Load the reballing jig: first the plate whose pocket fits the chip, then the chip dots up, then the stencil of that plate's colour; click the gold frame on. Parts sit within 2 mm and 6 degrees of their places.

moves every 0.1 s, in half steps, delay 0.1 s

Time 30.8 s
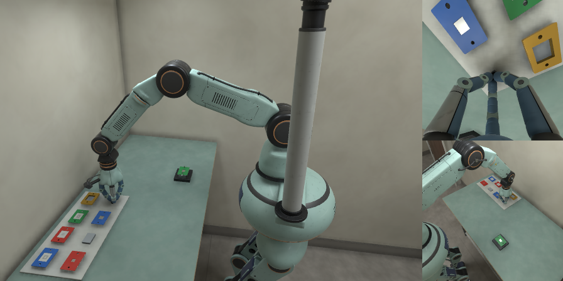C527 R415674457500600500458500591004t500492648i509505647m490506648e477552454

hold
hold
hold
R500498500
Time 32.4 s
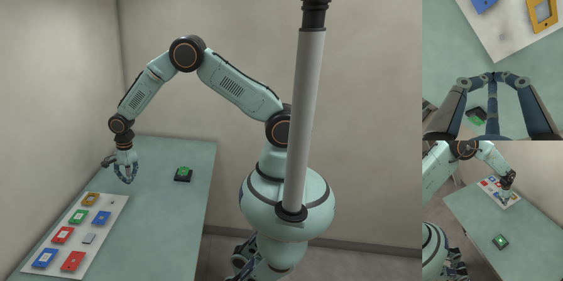C527 R430658469500600500458500591005t500491647i509506646m490506647e488532461

R575500564
R575500564
R577500564
R577502564
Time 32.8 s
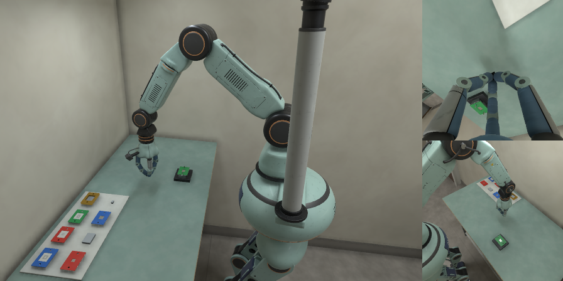C527 R448658483500600500458500591005t500491647i509506646m490506647e495525469

R575504564
R575508562
R575512562
R569514557
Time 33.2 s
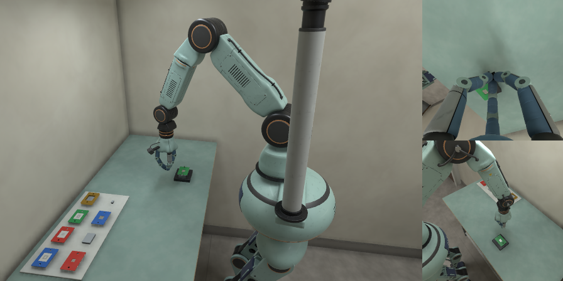C527 R463659495500600500458500591005t500491647i509506646m490506647e502521478

R556514547
R542510536
R525506521
R515504511
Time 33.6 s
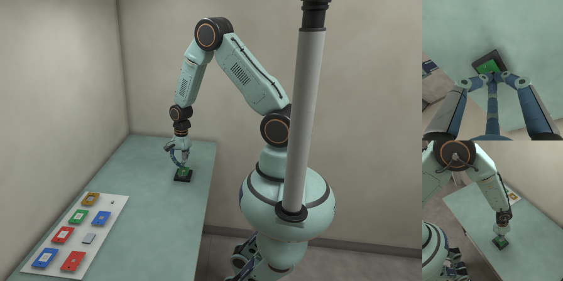C527 R478662507500600500458500591005t500491647i509506646m490506647e506521486

R506502506
R504502504
hold
hold
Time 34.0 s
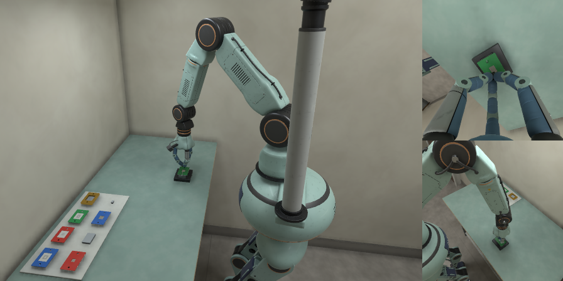C527 R480663509500600500458500591005t500491647i509506646m490506647e506521487

hold
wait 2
R500510500
R502518502500498502500
R502522502
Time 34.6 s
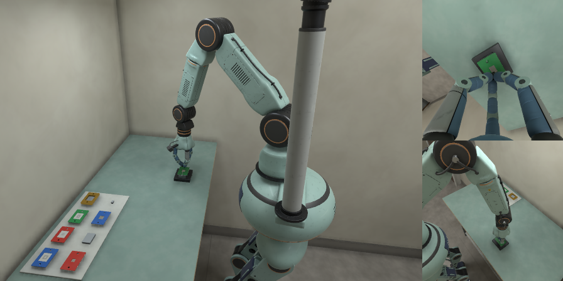C527 R480663509500600500458500591005t500491647i509506646m490506647e506522488

R502522500500498500500
R500520500
R500514500
R500510500
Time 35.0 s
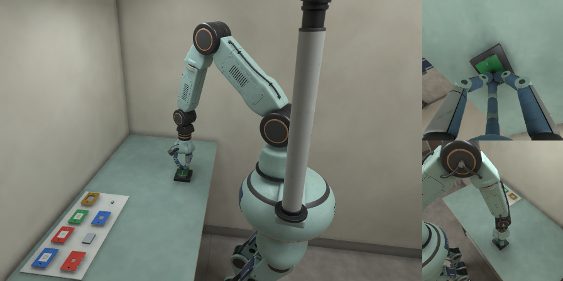C527 R480668509500600500456500590005t500491647i509506646m490506647e504525489

hold
R500502500
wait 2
Rt500501499i498499499m502499499
Rt500498499i501500500m500500499
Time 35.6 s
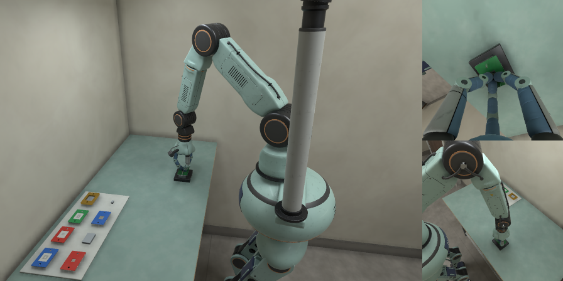C527 R480669509500600500456500590005t500491647i509506646m490506647e503526490

Rt500495500i502501501m498501500
Rt500494500i503502500m497502500
hold
Rt500496501m497502501
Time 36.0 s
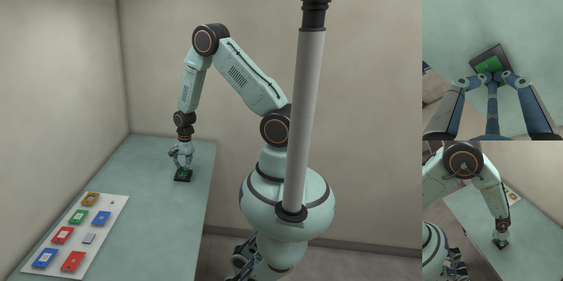C527 R480669509500600500456500590008t500488646i510506646m490506646e503526490

R498502498t500497501
R498502496m498501501
R496502494m498501501
R496502492m498501501
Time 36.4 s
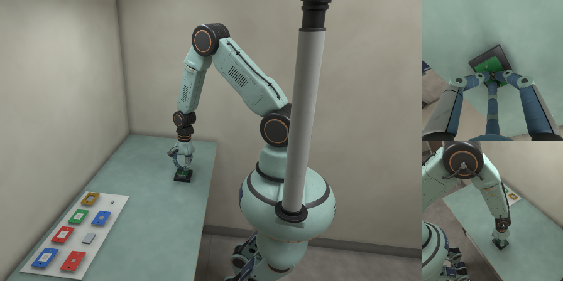C527 R480669509500600500456500590013t500485646i512507646m488507646e503526490

R496502494
R498502494t500501500
R498500496
R498498496m502499500
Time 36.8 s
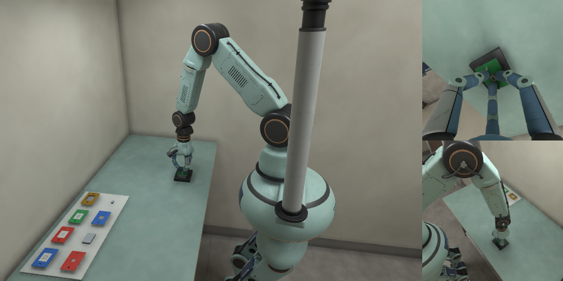C527 R479669508500600500456500590016t500484647i512507646m485509647e503526489

R498490498
R500480500
R500474500m501499499
R500478500
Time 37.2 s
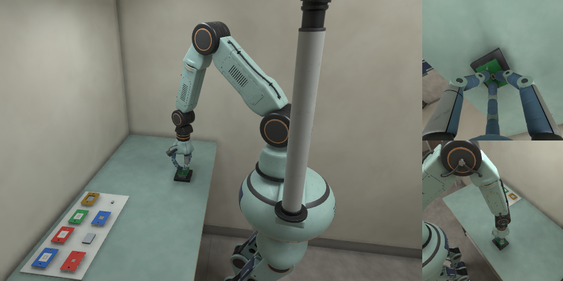C527 R479667507500600500456500590014t500485647i512507646m486508647e504524488

R500484500
R500492500
R498496500
hold
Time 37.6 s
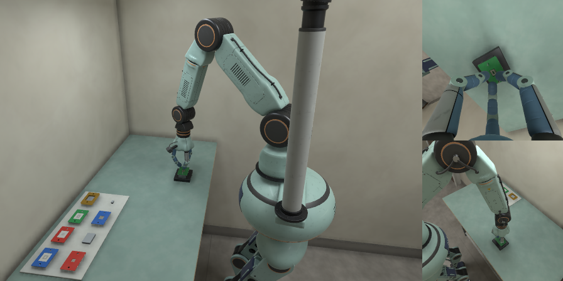C527 R479663507500600500456500590014t500485647i512507646m487507646e506522486

hold
hold
R485500489500490500500t500488500i511506500m490506500
R469500474500478500500t500476500i521512500m479512500
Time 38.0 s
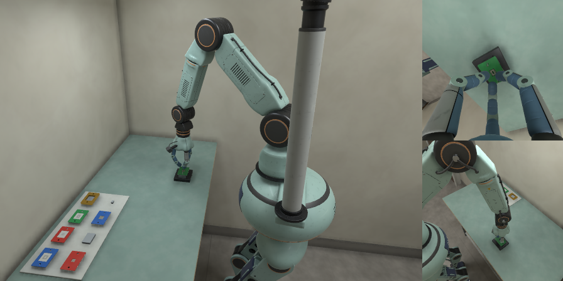C527 R479663507500600500456500590014t500485647i513507646m487507646e506522486

R450500459500466500500t500477499i521512500m479512500
R435500445500456500500t500485499
R427500438500448500500t500494500i507504500
R425502436500444500500
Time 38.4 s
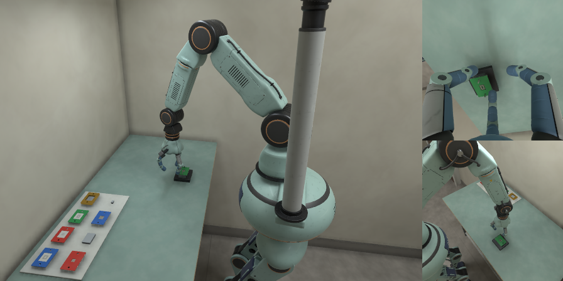C527 R466663497500600500432500573061t500461646i533519646m467519647e501523480

R423502436498442500500
R421500436498440502500
R423500436498442502500
R422500434500442500500
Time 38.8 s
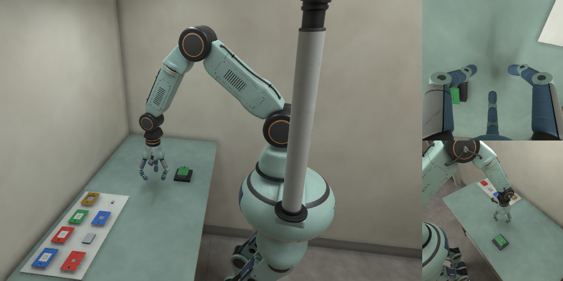C527 R449663483500600500407500536064t500460647i534520646m465520646e494527471

R422500434500442500500
R425500436498442502500
R423500436498440502500
R423502436500440502500
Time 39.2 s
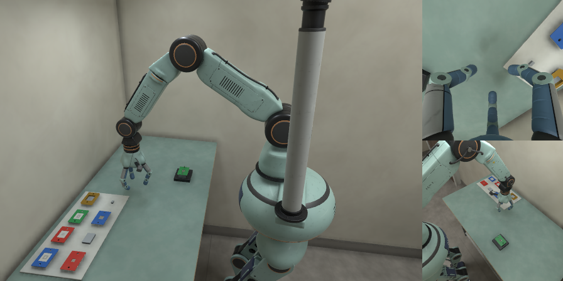C527 R432663469500600500400500492064t500460647i534520646m465520646e487534462

R423504436500442502500
R425504436498442500500
R423506436498440500500
R423510436498442502500
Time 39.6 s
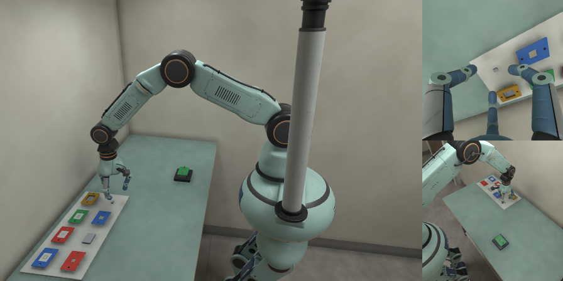C527 R416663457501600500411501454064t500460647i534520646m465520646e480544454

R423514436500442502500
R425516436500440502500
R437514447498440502500
R450510459498442502500
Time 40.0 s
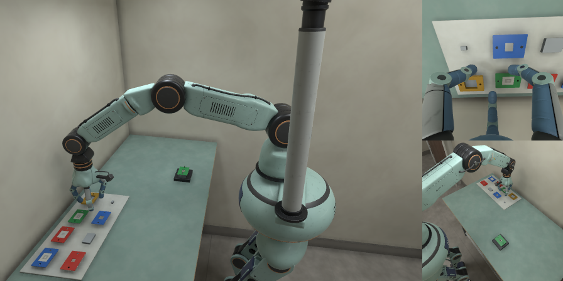C527 R398666442501600500445501416064t500460647i534520646m465520646e474561446

R465506472498446502500
R479504485500452502500
R490502493500464502500
R494500496500474502500
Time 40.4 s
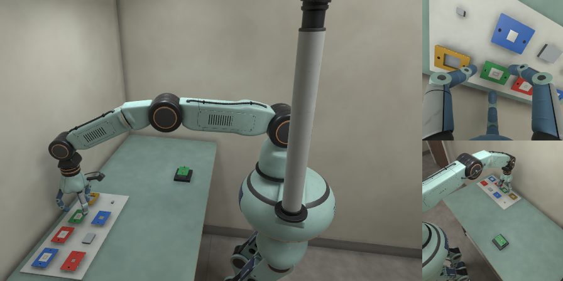C527 R391668437501600500481500402064t500460647i534520646m465520646e472575443

R496500498500486502500
R498502498500496500500
R500500500
hold
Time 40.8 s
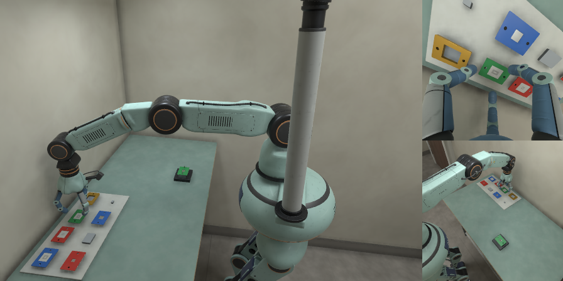C527 R390668436500600500490500400064t500460647i534520646m465520646e472577442

hold
hold
R500514500
R498526500500498500500
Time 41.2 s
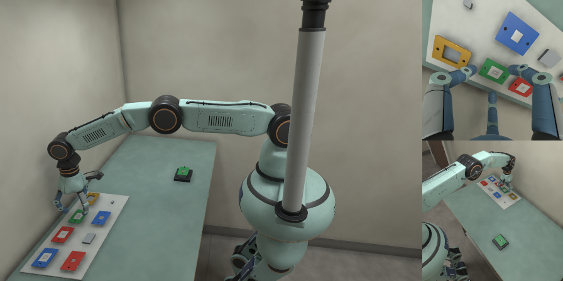C527 R390668436500600500490500401064t500460647i534520646m465520646e472577442

R498532500
R500530500
R500522500
R500516500
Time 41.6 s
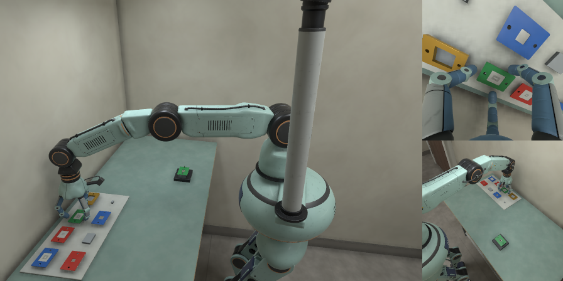C527 R390674436500600500491500400064t500460647i534520646m465520646e472583442

R500508500
R500506500
hold
hold
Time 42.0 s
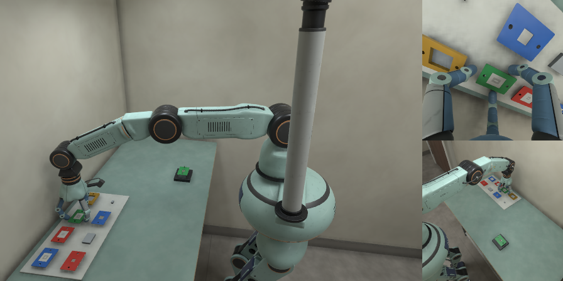C527 R390676436500600500491500400064t500460647i534520646m465520646e472585442

Rt500506499i495497500m505497500
Rt500502500i499499500m501499500
Rt500505499i494497499m506496499
Rt500506499i493496499m508495499
hold
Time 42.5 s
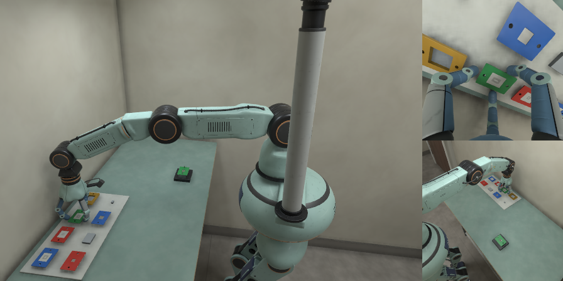C527 R390676436500600500491500400060t500463646i532518646m466519646e472585442

Rt500506499i495497499m507496499
Ri494497499m508496499
R502498502t500504499
R502492502
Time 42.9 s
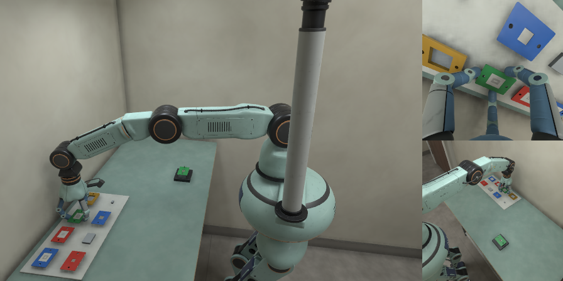C527 R390676436500600500491500400051t500467646i529516646m470517646e472585442

R500482500m507497498
R500468500i493498498
R504450502
R509436510
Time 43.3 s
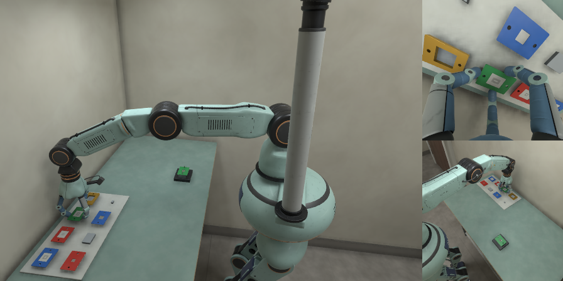C527 R390672436500600500491500400050t500468646i529516646m471516646e472581442

R527434527
R548440544
R565460555
R573482564
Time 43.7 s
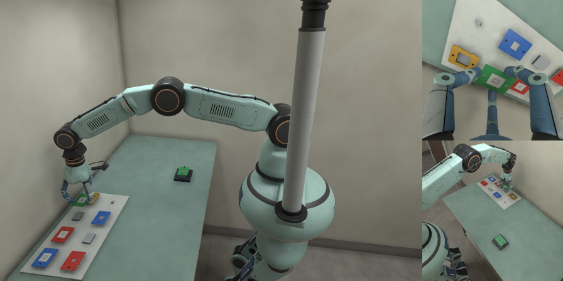C527 R396659442500600500491500400050t500468646i529516646m471516646e474559445

R578494566
R578498566m507499498
R578500566
R578500566
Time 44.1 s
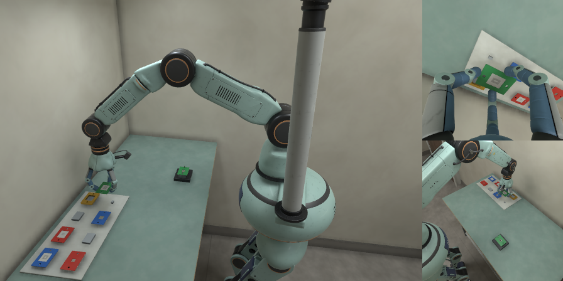C527 R413656456499600500491500400050t500468646i529516646m471516646e482541453

R578500566
R576500566
R576500566t500502500
R578500568i492498498
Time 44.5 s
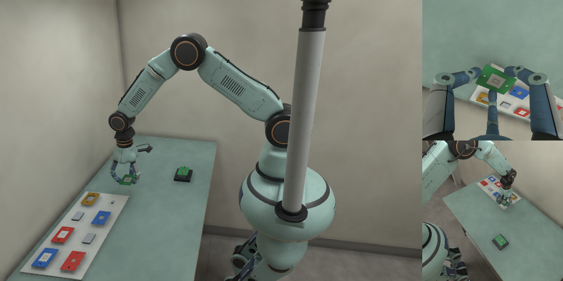C527 R430656470500600500491500400050t500468646i529516646m471517646e489531461

R578500566
R578502566
R576504566
R576508566
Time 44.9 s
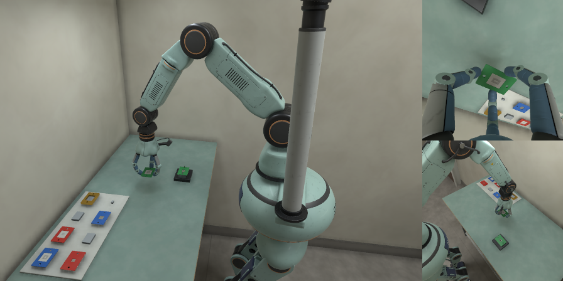C527 R448657484500600500491500400050t500468646i528516646m471517646e496524470

R578512566
R575514564
R563512555
R550510543
